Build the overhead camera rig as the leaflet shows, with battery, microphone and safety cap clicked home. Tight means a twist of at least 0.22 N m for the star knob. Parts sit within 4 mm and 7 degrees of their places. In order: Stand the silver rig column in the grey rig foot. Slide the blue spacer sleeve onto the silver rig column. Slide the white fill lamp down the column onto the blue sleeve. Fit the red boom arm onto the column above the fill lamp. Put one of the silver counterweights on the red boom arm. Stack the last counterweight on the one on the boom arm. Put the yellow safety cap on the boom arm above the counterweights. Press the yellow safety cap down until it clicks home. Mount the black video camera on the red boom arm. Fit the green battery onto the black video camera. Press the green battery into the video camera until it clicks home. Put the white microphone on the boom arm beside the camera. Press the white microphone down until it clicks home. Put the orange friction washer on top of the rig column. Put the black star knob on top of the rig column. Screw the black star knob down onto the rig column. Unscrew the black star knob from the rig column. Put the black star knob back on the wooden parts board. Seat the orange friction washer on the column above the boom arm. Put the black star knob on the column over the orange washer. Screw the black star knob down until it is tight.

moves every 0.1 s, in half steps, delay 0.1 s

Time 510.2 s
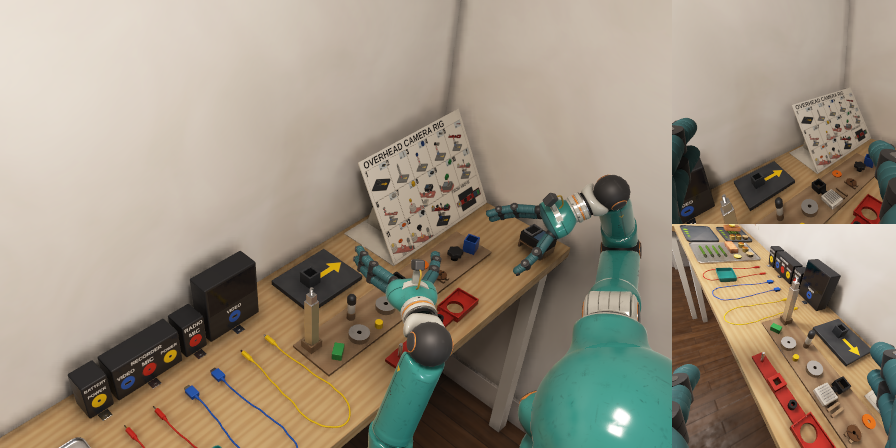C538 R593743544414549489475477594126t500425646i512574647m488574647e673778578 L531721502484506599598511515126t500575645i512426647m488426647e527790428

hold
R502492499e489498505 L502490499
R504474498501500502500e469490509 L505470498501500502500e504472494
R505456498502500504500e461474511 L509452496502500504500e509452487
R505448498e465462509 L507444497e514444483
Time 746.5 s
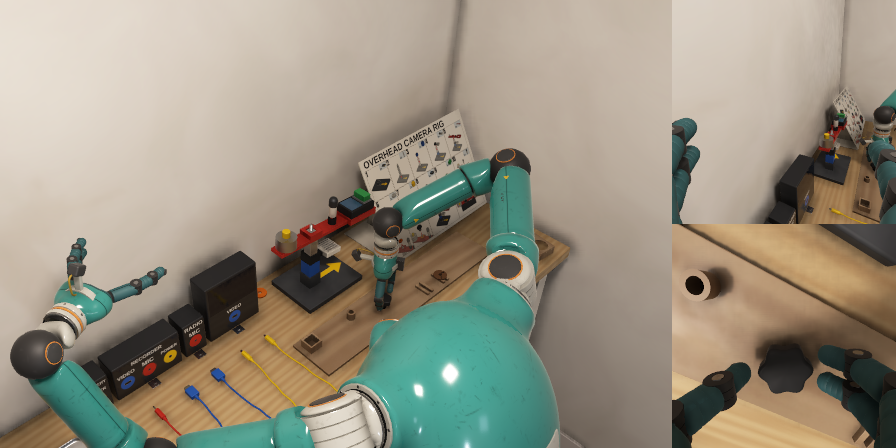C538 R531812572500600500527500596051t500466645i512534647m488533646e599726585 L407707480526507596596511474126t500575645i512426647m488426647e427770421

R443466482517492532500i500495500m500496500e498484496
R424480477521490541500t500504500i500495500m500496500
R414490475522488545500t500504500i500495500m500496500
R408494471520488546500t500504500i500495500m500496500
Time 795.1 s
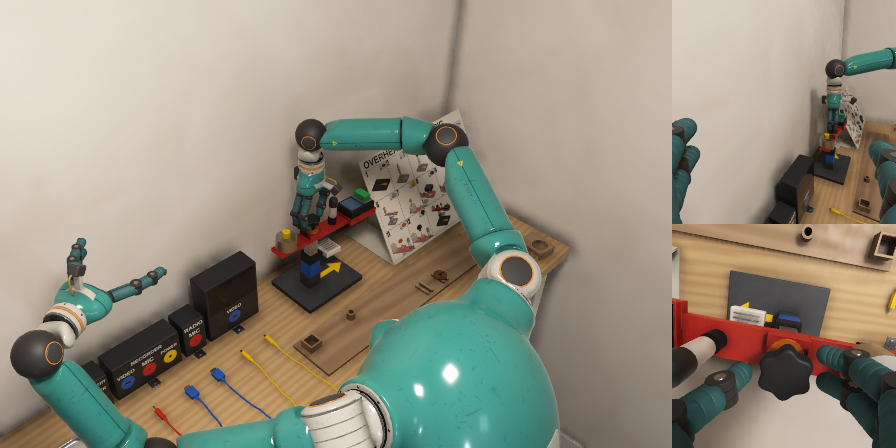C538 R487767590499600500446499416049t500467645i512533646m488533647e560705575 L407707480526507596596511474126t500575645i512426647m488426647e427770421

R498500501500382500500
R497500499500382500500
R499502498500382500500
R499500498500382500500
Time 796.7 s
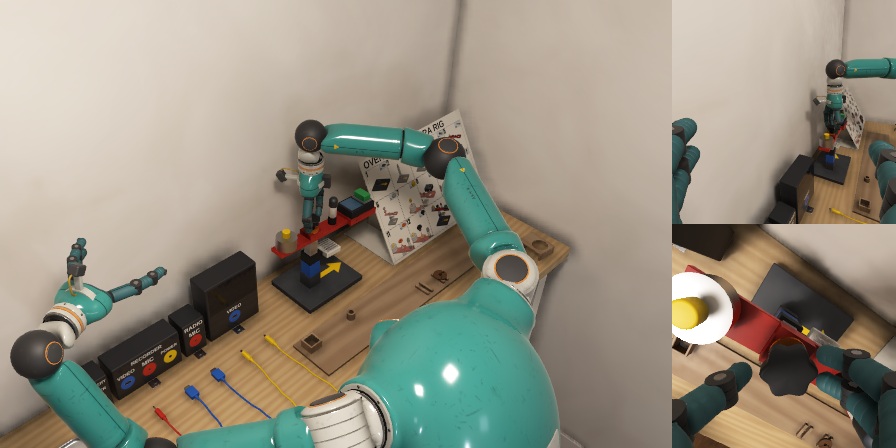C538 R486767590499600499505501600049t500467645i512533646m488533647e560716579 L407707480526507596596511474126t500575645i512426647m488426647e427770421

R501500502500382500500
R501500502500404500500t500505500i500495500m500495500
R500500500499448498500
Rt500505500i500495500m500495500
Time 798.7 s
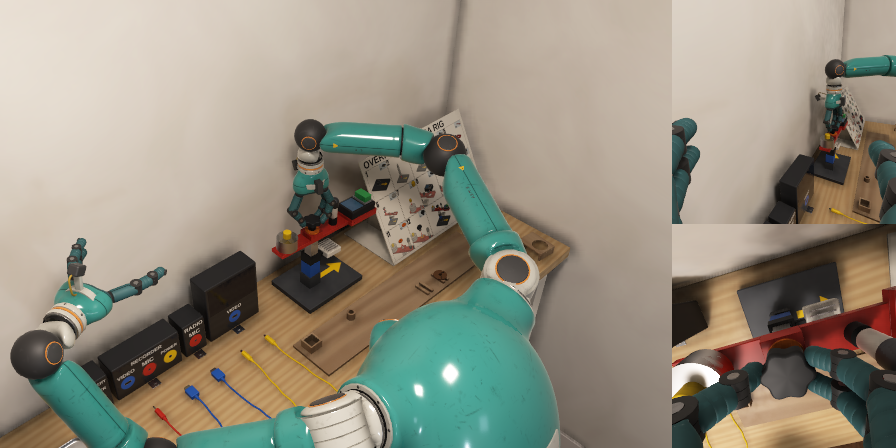C538 R486767590499600499590501543029t500478645i512523646m488525646e560713578 L407708480526507596596511474126t500575645i512426647m488426647e427770421

R500498500502618499500
R502498499502616499500e497482493
R502498499502616499500
R501498502500616500500
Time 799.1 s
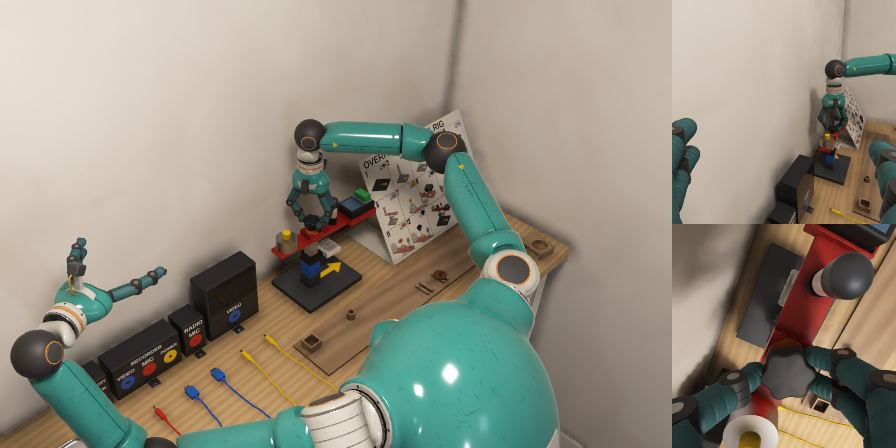C538 R486767590499600499595501468029t500478645i512523646m488525646e560710577 L407707480526507596596511474126t500575645i512426647m488426647e427770421

R501498502500616500500i500478492m500476491
R503498501502618499500
R502498499502618499500e498480490
R502498499500616500500
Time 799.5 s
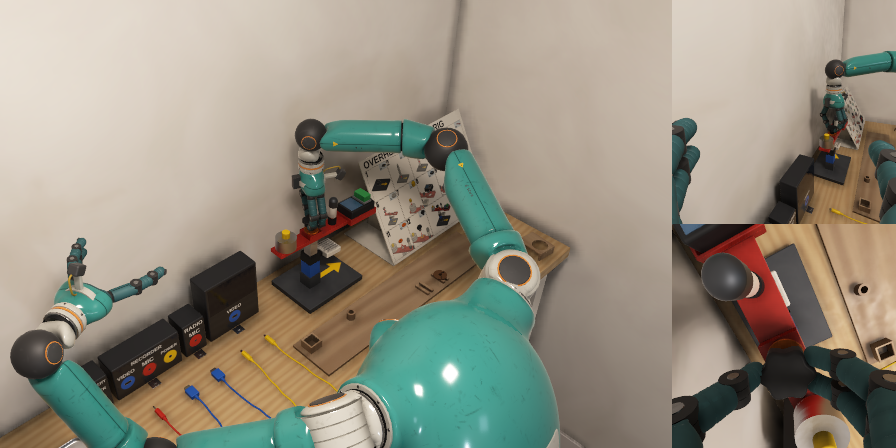C538 R486767591499600499526500403029t500477645i512523646m488524646e560708576 L407707480526507596596511474126t500575645i512426647m488426647e427770421

R502498499500616500500
R502498499502618499500
R502498499502618499500
R502498499502616499500
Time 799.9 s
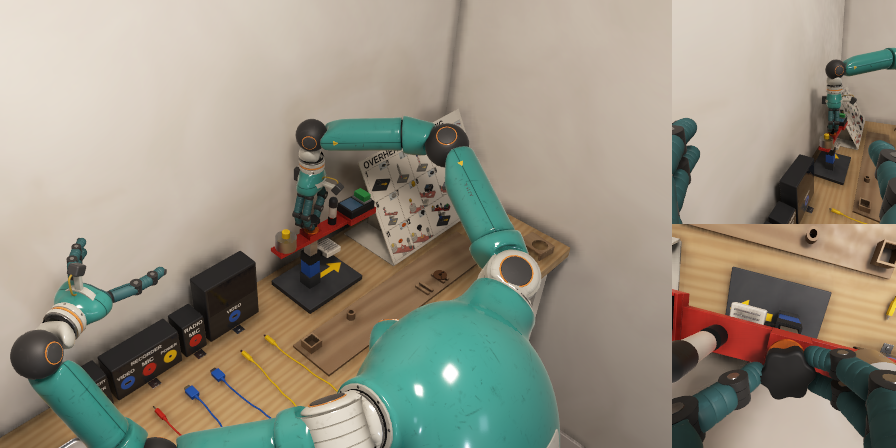C538 R487767590499600499442499418029t500477645i512523646m488524646e560704574 L407707480526507596596511474126t500575645i512426647m488426647e427770421

R502498499501596497500t500516494i500488496m500486496e494482487
R500498500499552498500t500502500i500499500m500499500
R501498502500516500500t500499500i500501500m500501500
Rt500498500i500503500m500503500
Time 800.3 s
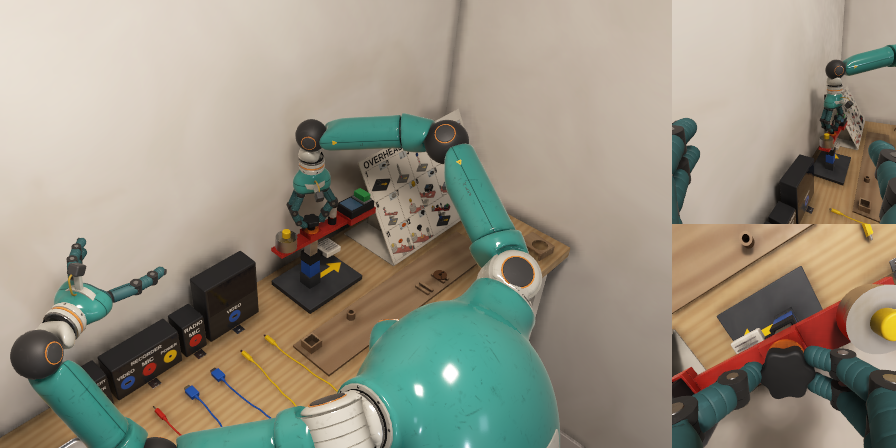C538 R487767590499600499404499470031t500476645i512523646m488525646e559701572 L407707480526506596596511474126t500575645i512426647m488426647e427770421

R502500499t500497499i500503500m500503500
Rt500493500i500507500m500506500
Rt500493500i500507500m500506500
Ri500505500m500503500
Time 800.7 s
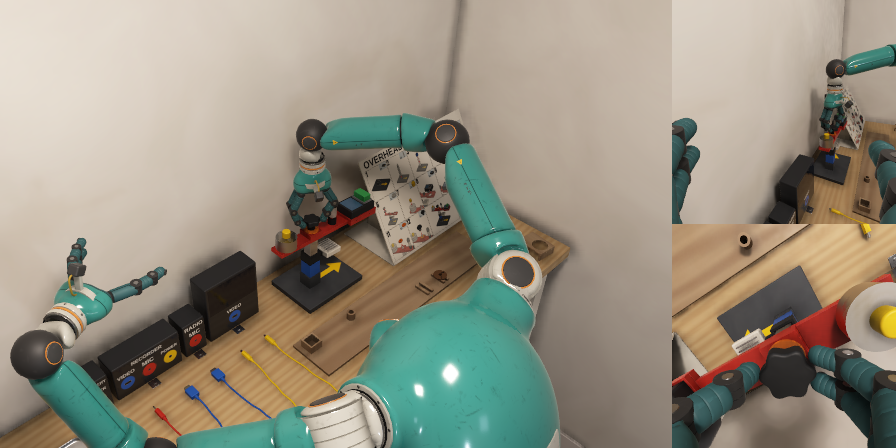C538 R487767590499600499404499471037t500473645i512526647m488528647e559701572 L407707480526507596596511474126t500575645i512426647m488426647e427770421

Rm500501500
R500500500500490500500
R498500501500448500500t500499500
R498502501500406500500
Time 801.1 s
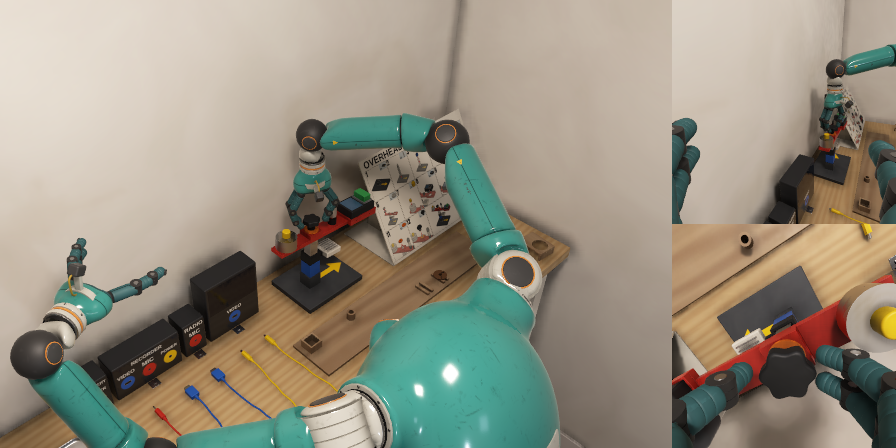C538 R487767590499600499405499470048t500467645i512532647m488532647e559701572 L407707480526507596596511474126t500575645i512426647m488426647e427770421

R499502503500386500500
R499500503500382500500
R498500501500384500500
R497500499500384500500
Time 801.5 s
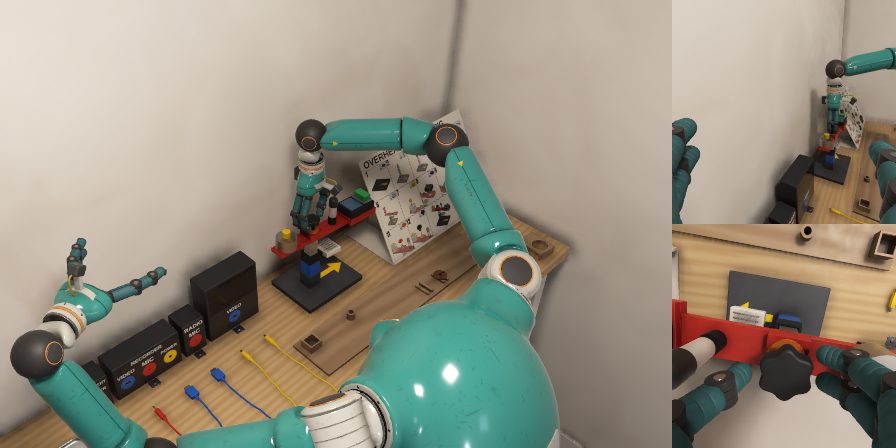C538 R487767591499600500455499411049t500467645i512532647m488532647e560705575 L407707480526507596596511474126t500575645i512426647m488426647e427770421

R497500499499382498500e499510503
R500500500498382501500
R499500498498384501500
R499500498500384500500
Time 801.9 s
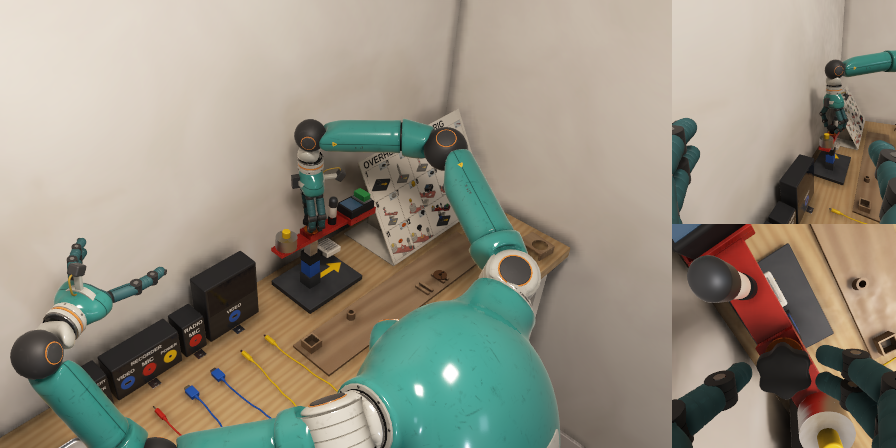C538 R486767591499600499540500408049t500467645i512532647m488532647e560708576 L407707480526507596596511474126t500575645i512426647m488426647e427770421

R497500497500384500500
R499500498500382500500
R499500498500382500500e499508503
R499500498500384500500
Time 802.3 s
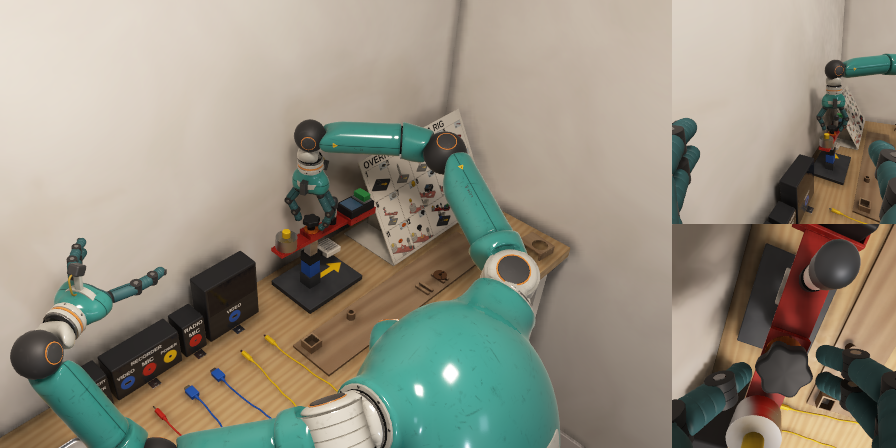C538 R486767590499600499592500462049t500467645i512532647m488532647e560712577 L407707480526507596596511474126t500575645i512426647m488426647e427770421

R499500498500384500500
R502502499500384500500
R502500499498384501500
R502498499498384501500
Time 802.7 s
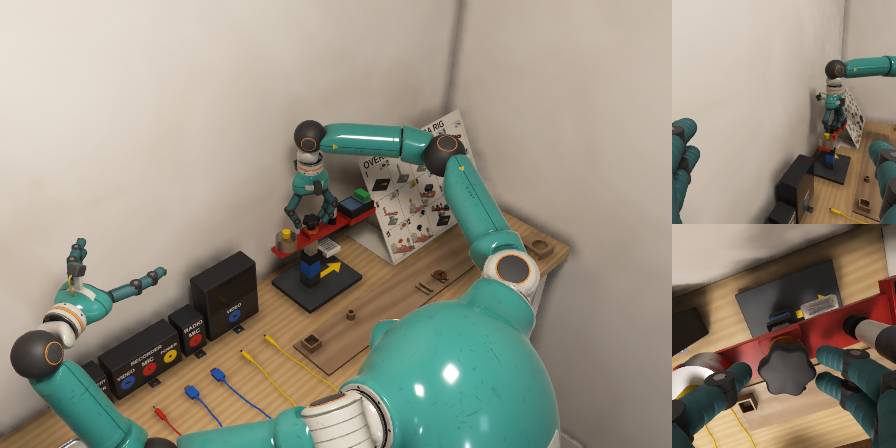C538 R486767590499600500583501556049t500467645i512532647m488532647e560714578 L407708480526507596596511474126t500575645i512426647m488426647e427770421

R502500499500384500500e499504503
R500500500500382500500
R500498500500382500500
R502500499500384500500
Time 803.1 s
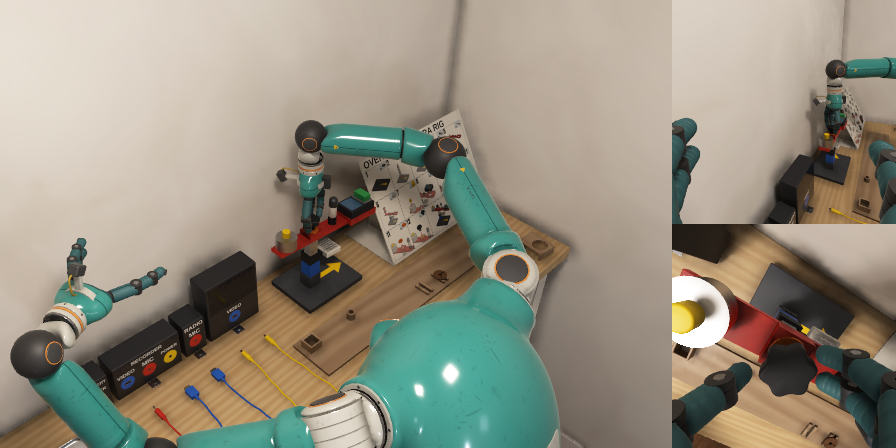C538 R486767590499600499509501600049t500467645i512532647m488532647e560716579 L407708480526507596596511474126t500575645i512426647m488426647e427770421

R502500499500384500500
R501500502500394500500t500504500i500495500m500495500
R500500500500434500500
R500502500499474498500t500505500i500495500m500495500
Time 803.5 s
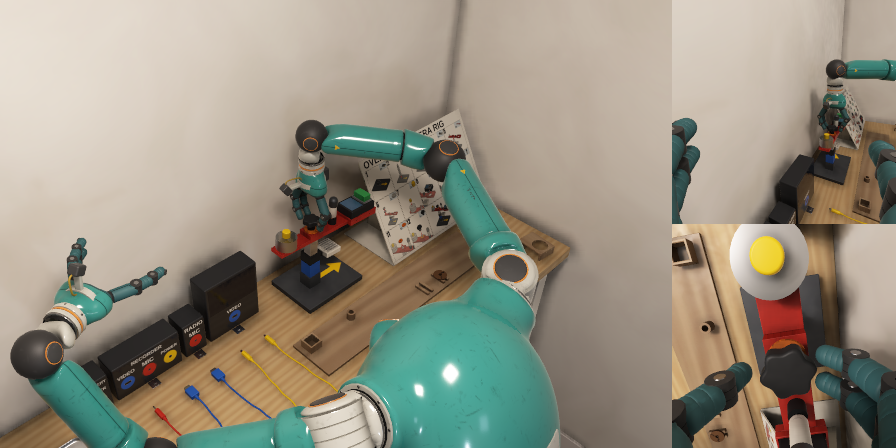C538 R487767590499600500438499579049t500467645i512532647m488532647e561718580 L407707480526507596596511474126t500575645i512426647m488426647e427770421

Rt500504500i500495500m500495500
Rt500504500i500495500m500495500
Rt500504500i500495500m500501500
Rt500504500i500499500m500501500
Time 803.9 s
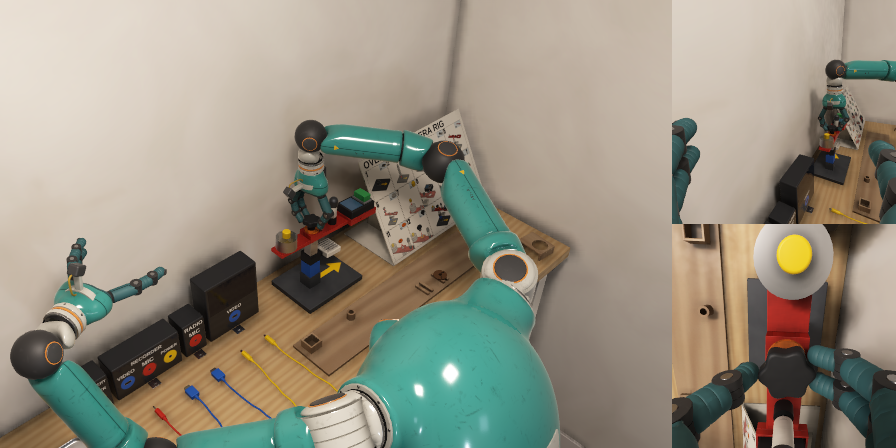C538 R487767590499600499424500565036t500473645i512525647m488526647e560719580 L407707480526507596596511474126t500575645i512426647m488426647e427770421

R500500500500512500500t500500501i500499500m500499500
R500500500500554500500t500511496i500490497m500489497e504492498
R500500500500594500500t500522491i500481493m500480494
R500500500500612500500t500528487i500476491m500476492
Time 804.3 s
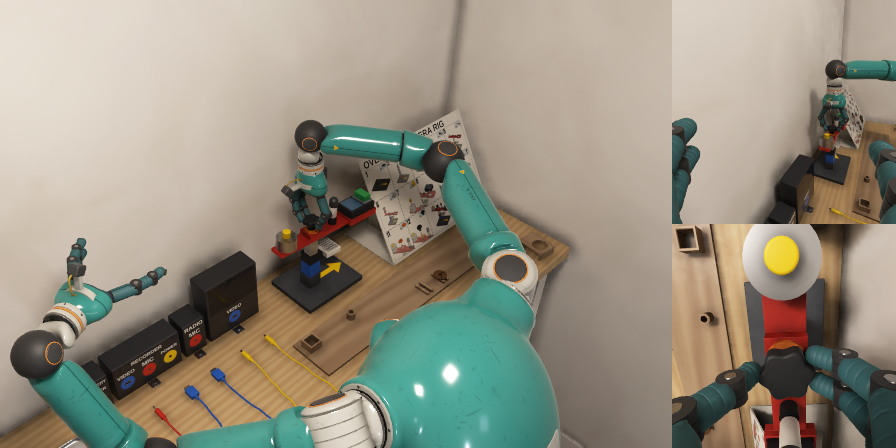C538 R486767590499600499436500577033t500475645i512524647m488526647e560718580 L407708480526507596596511474126t500575645i512426647m488426647e427770421

R500498500502616499500
R500498500502618499500t500527488m500476492e502486495
R500498500501618502500
R500498500501616502500
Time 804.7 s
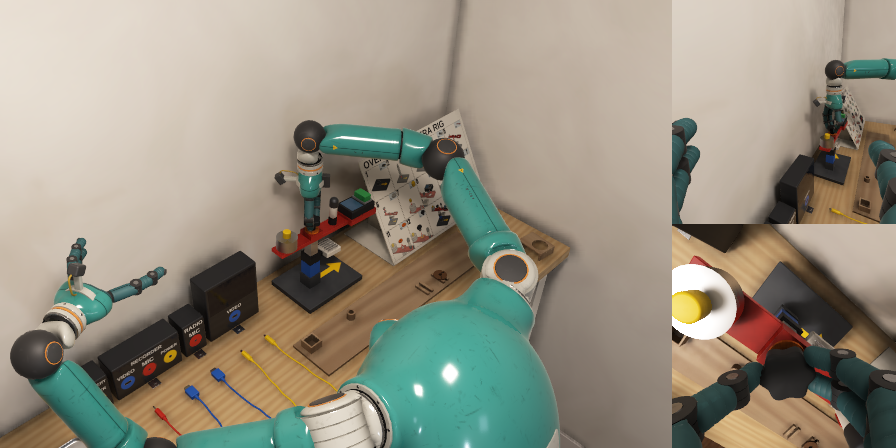C538 R486768590500600499516501599030t500477644i512523646m488525646e560716579 L407707480526507596596511474126t500575645i512426647m488426647e427770421

R500498500500616500500t500521492i500482494m500481494
R500498500500616500500t500519493i500484495m500483495e498484495
R498498501502616499500
R500498500502618499500
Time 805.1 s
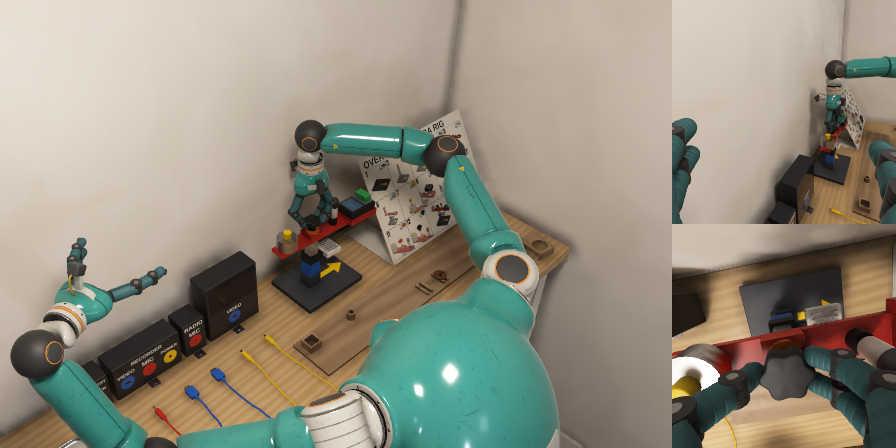C538 R486768590499600499586502551030t500477644i512523646m488525647e560714578 L407707480526507596596511474126t500575645i512426647m488426647e427770421

R500498500502618499500
R501498502500616500500
R501498502500616500500e497482493
R501498502502616499500
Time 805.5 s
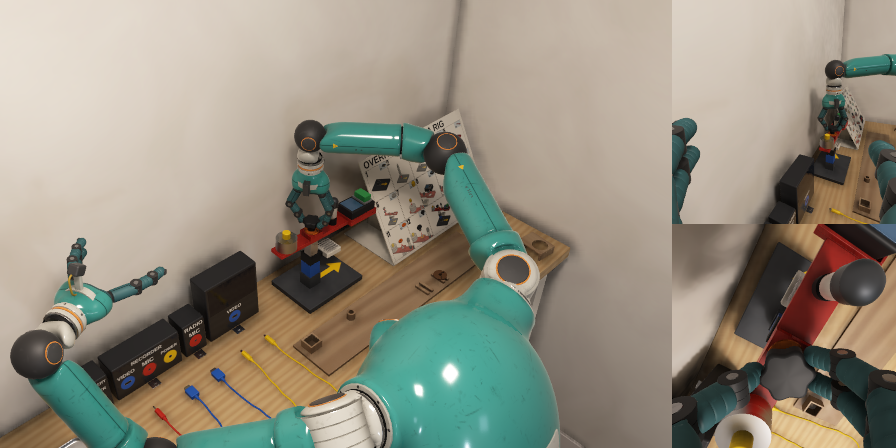C538 R486768590499600500597501477030t500477645i512523646m488525647e560711577 L407707480526507596596511474126t500575645i512426647m488426647e427770421

R502498499502616499500
R502498499500618500500
R502498499500616500500
R502498499502616499500
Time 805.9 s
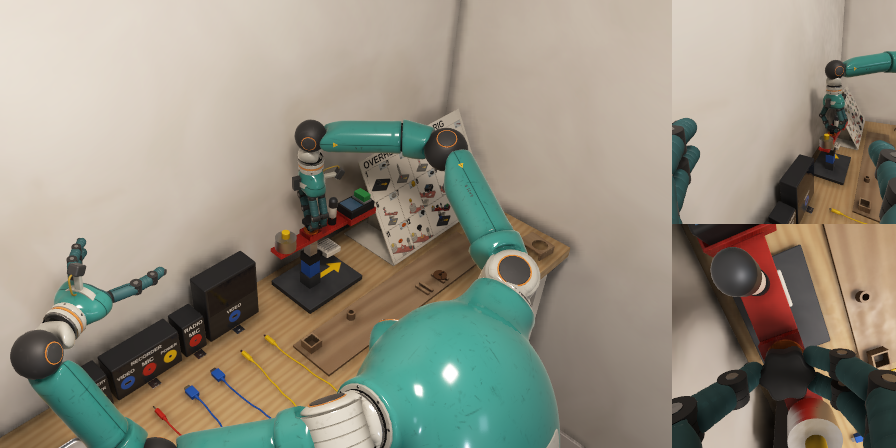C538 R486768591499600499534500406030t500476645i512523646m488525647e560708576 L407707480526507596596511474126t500575645i512426647m488426647e427770421

R502498499502616499500e498480490
R502498499500618500500
R502498499500618500500
R502498499502616499500
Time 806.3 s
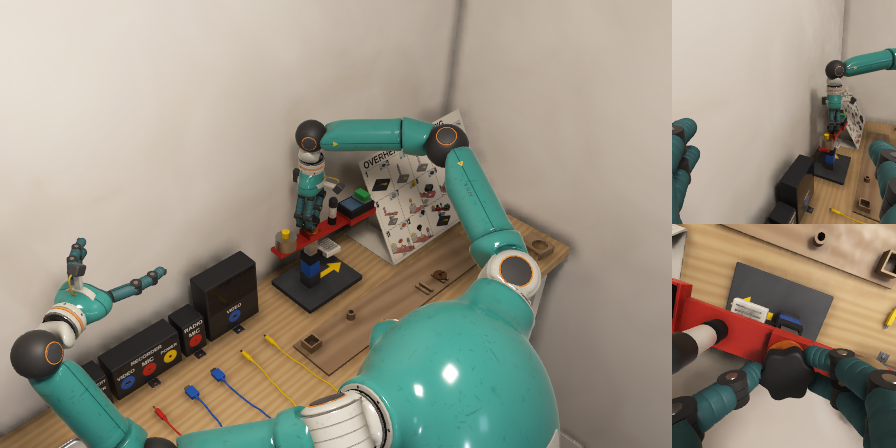C538 R487768590499600499460499408030t500476645i512522646m488524646e560705574 L407707480526506596596511474126t500575645i512426647m488426647e427770421

R503498501501606497500t500514496i500489497m500488497
R502498499502566499500t500504499i500497499m500496499
R501498502500526500500t500499500i500501500m500501500
Rt500498500i500502500m500502500
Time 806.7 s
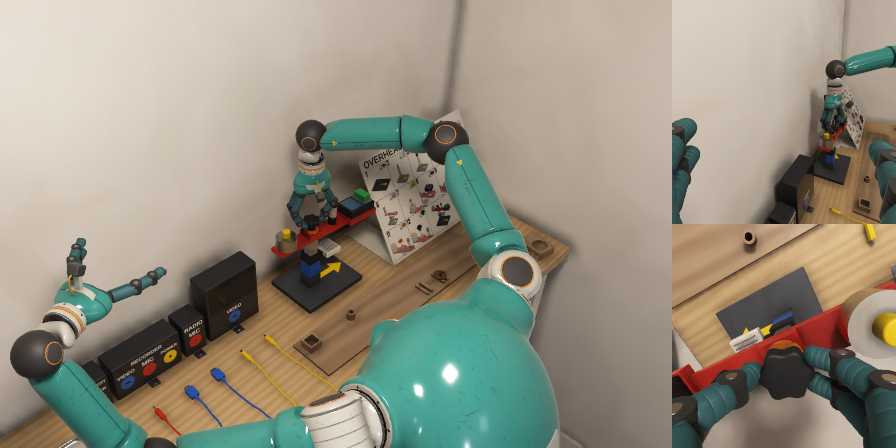C538 R487768590499600499406499465031t500476645i512523646m488524647e559702573 L407707480526507596596511474126t500575645i512426647m488426647e427770421

Rt500497500i500503500m500503500
Rt500496500i500505500m500504500
Rt500494500i500508500m500506500
Rt500495500m500504500
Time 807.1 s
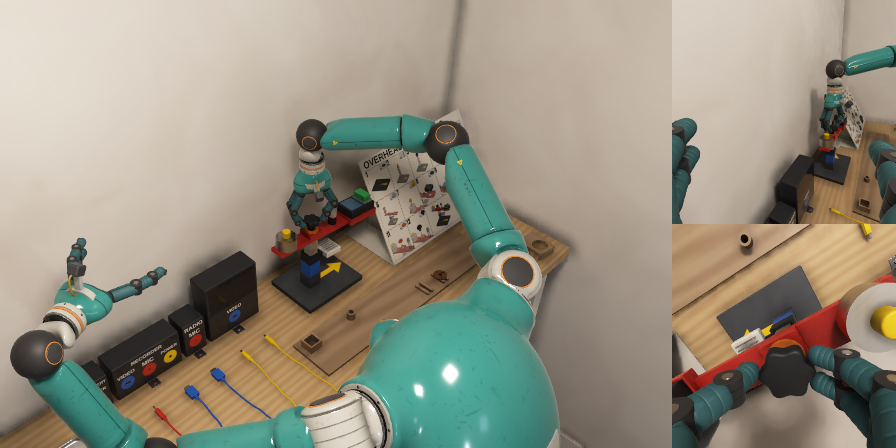C538 R487767590499600499405498470039t500472645i512527647m488528647e559702573 L407707480526507596596511474126t500575645i512426647m488426647e427770421

Ri500504500
R499500498500496500500t500498500i500501500
R500502500500460500500
R500502500500414500500
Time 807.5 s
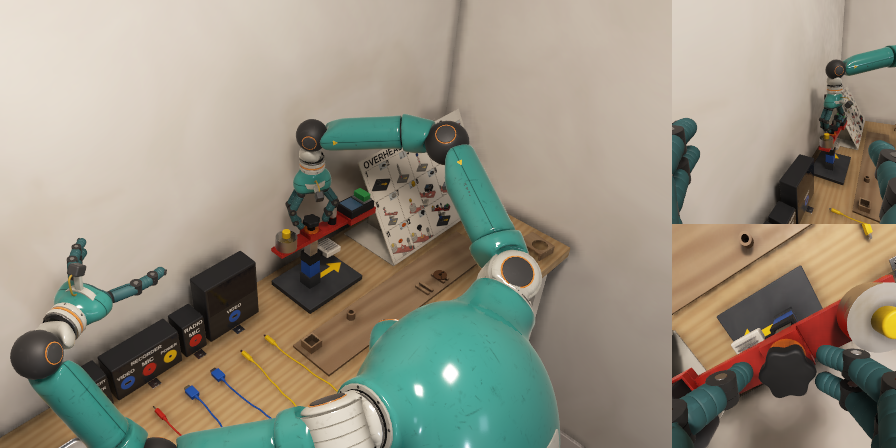C538 R487767590499600499405499469048t500467645i512533647m488532647e559702573 L407707480526507596596511474126t500575645i512426647m488426647e427770421

R500502500500390500500e501510506
R498500501500384500500
R498498501500382500500
R498500501500382500500
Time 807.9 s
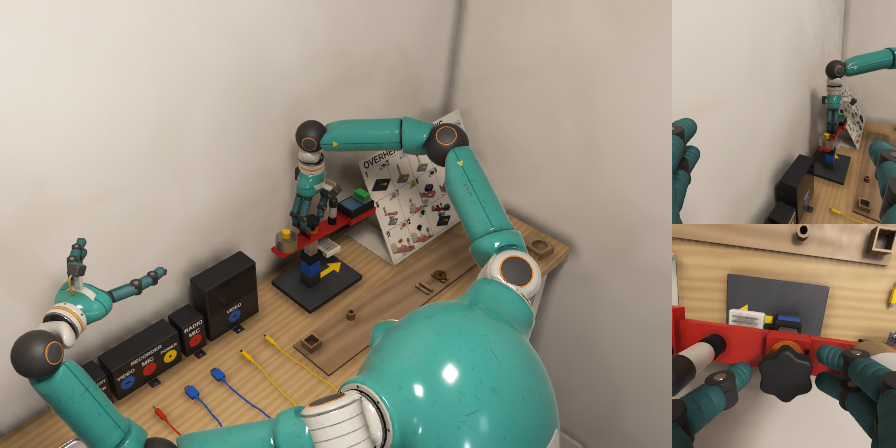C538 R487768590499600499451499413049t500467645i512533647m488532647e560705575 L407708480526507596596511474126t500575645i512426647m488426647e426770421

R497502499500382500500
R498500501498382501500
R498498501498382501500
R499500498500382500500e499508503
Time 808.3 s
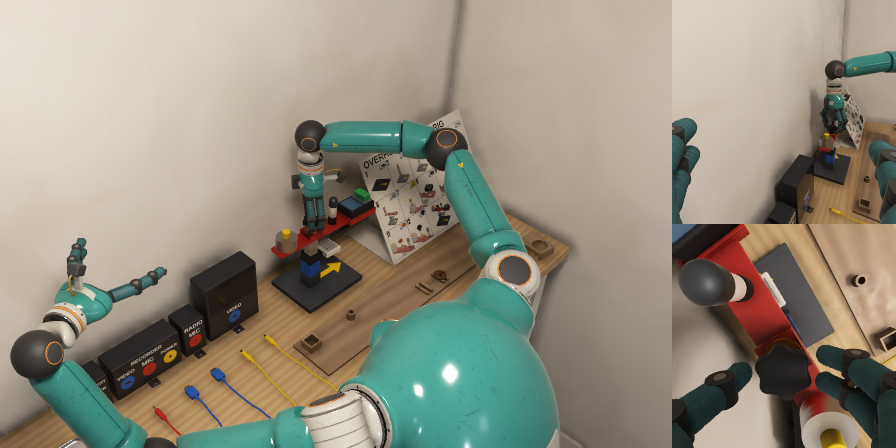C538 R486768590499600499526500403049t500467645i512533647m488532647e560709576 L407707480526507596596511474126t500575645i512426647m488426647e426770421

R498500496500384500500
R498500496500384500500
R499502498500382500500
R499500498500382500500
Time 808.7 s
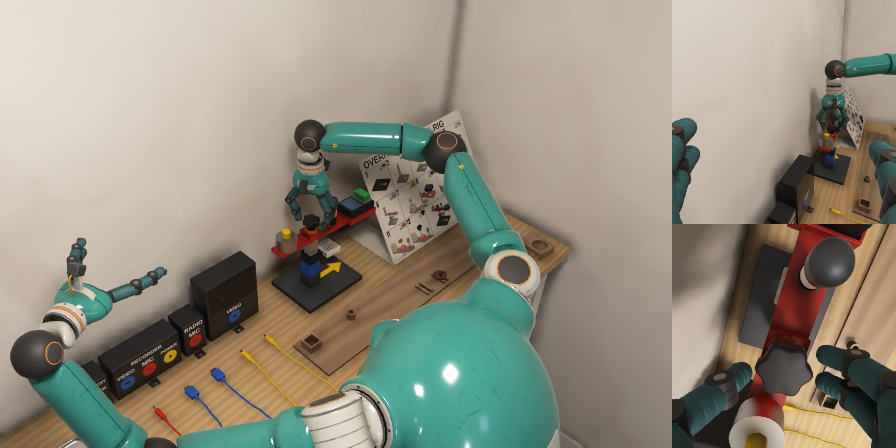C538 R486768590499600499595501469049t500467645i512533647m488532647e560711577 L407707480526507596596511474126t500575645i512426647m488426647e427770421

R502500499500382500500
R499500498500382500500e501506502
R500500500498382501500
R500498500498382501500
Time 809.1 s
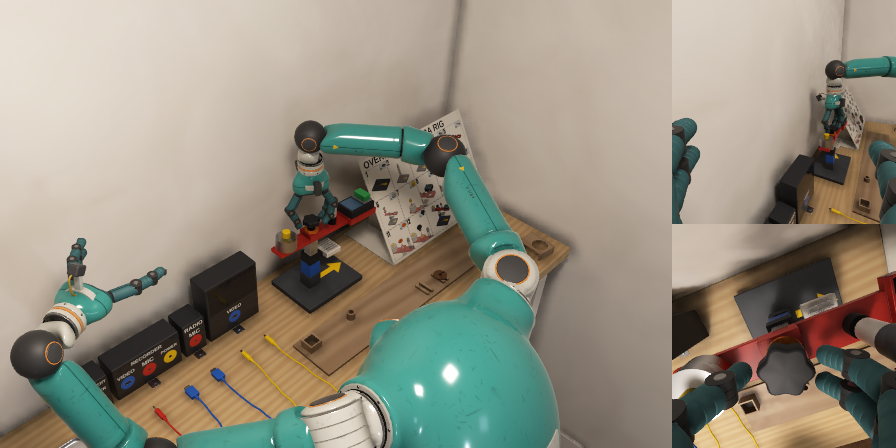C538 R486768590499600500584501554049t500467645i512533647m488532647e560714578 L407707480526507596596511474126t500575645i512426647m488426647e427770421

R502500499500384500500
R502500499500384500500
R502500499500382500500
R502500499500382500500
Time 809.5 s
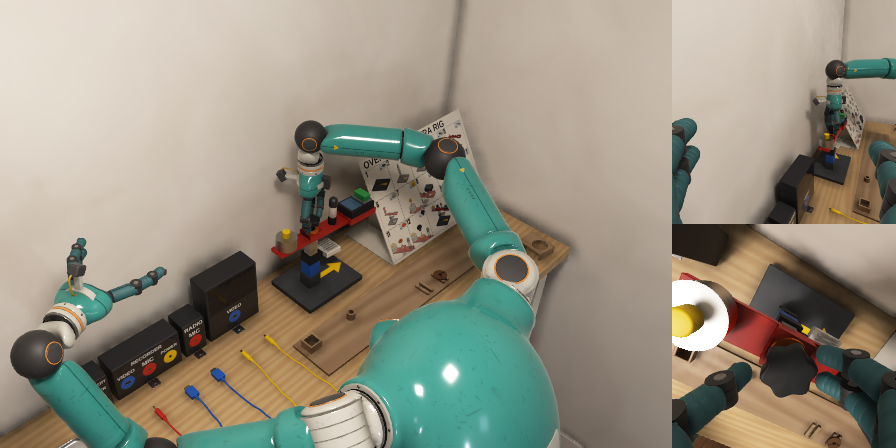C538 R486768590499600499523501597049t500467645i512533647m488532647e560716579 L407707480526507596596511474126t500575645i512426647m488426647e427770421

R502500499500382500500e501504502
R501500502500386500500t500502500i500497500m500497500
R501500502500422500500t500505500i500495500m500495500
R500502500499466498500i500495500m500495500
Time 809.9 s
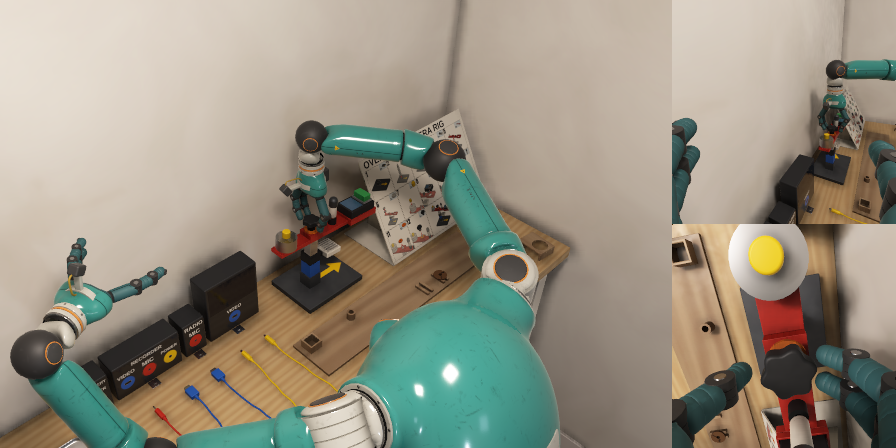C538 R487768590499600500431499573048t500467645i512532647m488532647e561718580 L407707480526507596596511474126t500575645i512426647m488426647e427770421

R500500500500490500500t500505500i500495500m500495500
Rt500505500i500495500m500495500
Rt500505500i500495500m500495500
Rt500505500i500495500m500500499
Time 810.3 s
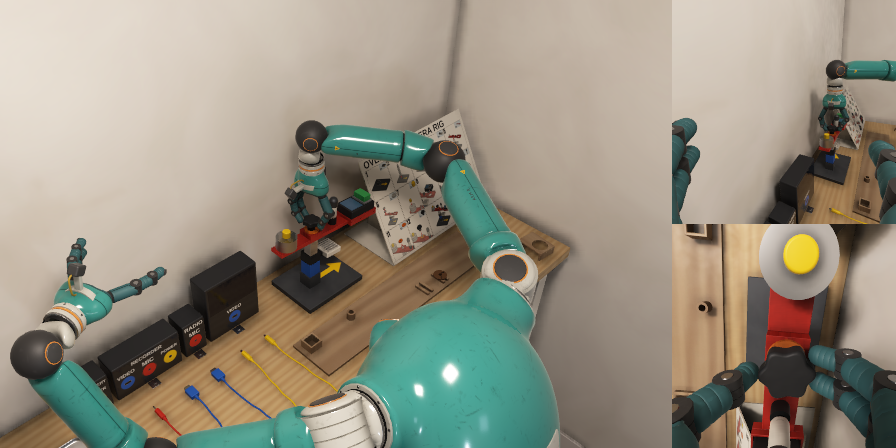C538 R487768590499600500421499561036t500473645i512526647m488526647e561719580 L407707480526507596596511474126t500575645i512426647m488426647e427770421

R499500498499504498500t500504499i500496499m500496499
R499500498499538498500t500515495i500488496m500487496
R499500498500582500500t500521491i500483494m500481494
R500500500501604502500
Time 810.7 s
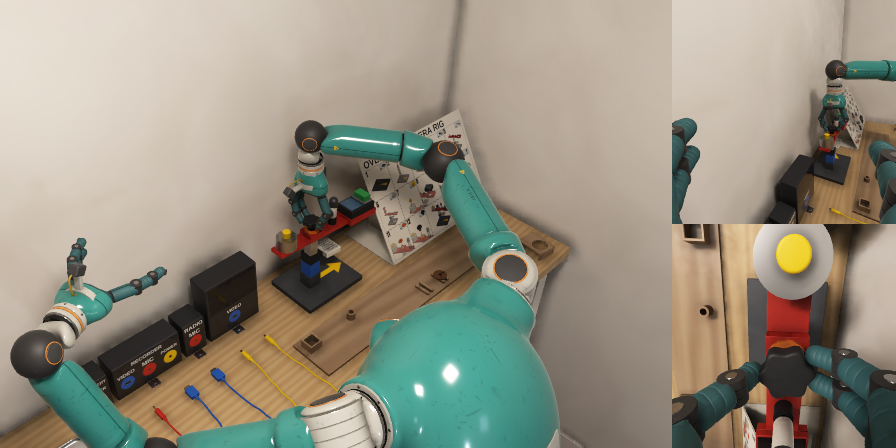C538 R487768590500600499428500570032t500476645i512524647m488525647e560718580 L407707480526507596596511474126t500575645i512426647m488426647e427770421

R500500500500610500500t500521492i500483495m500482495e501486497
R500500500500610500500t500521492i500482494m500481494
R497500499502610499500
R498498501502612499500t500522491i500481494m500480494
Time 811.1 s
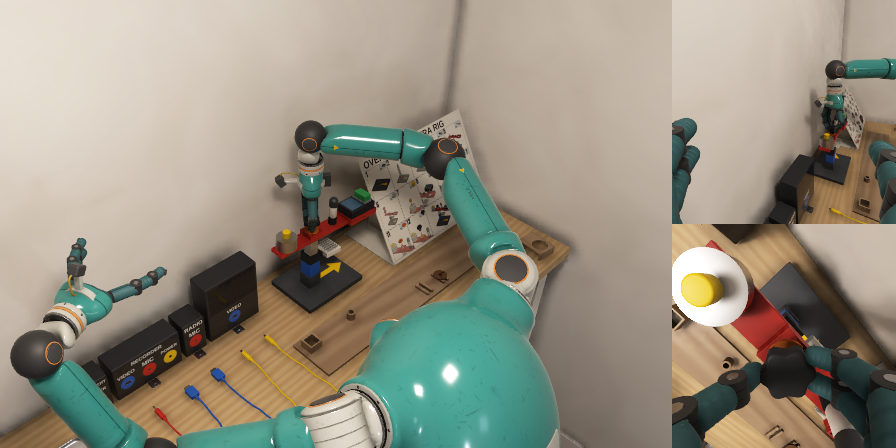C538 R486768590499600499500501600030t500477645i512524646m488525646e560716579 L407708480526507596596511474126t500575645i512426647m488426647e427770421

R498498501500612500500
R500500500500612500500t500523490i500480493m500479493
R500500500502610499500e499484494
R500498500502610499500t500524490i500479493
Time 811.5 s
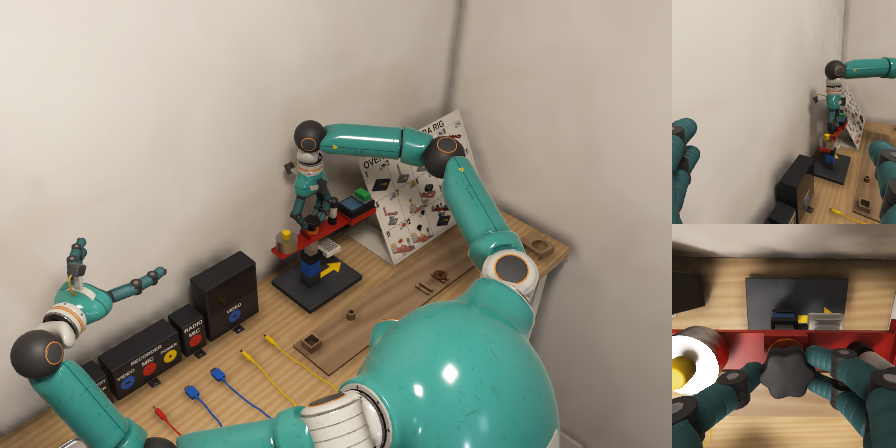C538 R486768590499600499574501567030t500477645i512524647m488524647e560715579 L407707480526507596596511474126t500575645i512426647m488426647e426770421

R501498502502612499500m500478493
R501498502502612499500t500525489i500478492m500477492
R501498502502610499500
R501500502500610500500t500526489e499484494
